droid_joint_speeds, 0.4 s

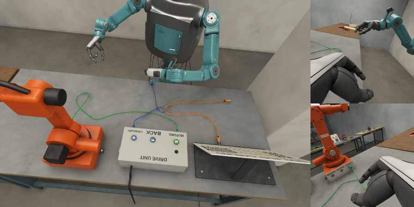R joints 23 47 -5 124 40 -62 85, 554 -266 205, 45 68 -58, 84 -55 0, 17, tips 15 25 124, 15 69 126, 7 43 74. L joints 49 24 -38 95 96 -76 10, 423 12 142, -64 -49 -59, -60 80 0, 16, tips 15 -25 124, 15 -69 125, 7 -44 74. Torso joints 268. Base. Camera 1140 335 886, -55 -20 -81, -43 90 6

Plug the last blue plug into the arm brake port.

[0.00, 0.00, 0.00, -0.01, 0.01, 0.01, -0.01, 0.83, 0.000, 0.000, 0.000, 0.000, 0.000, 0.000, 0.000, 0.000, 0.000, 0.00, -0.01, 0.00, -0.01, 0.00, 0.00, 0.00, 0.83, 0.000, 0.000, 0.000, 0.000, 0.000, 0.000, 0.000, 0.000, 0.000, 0.000, -0.056, 0.154, -0.013]
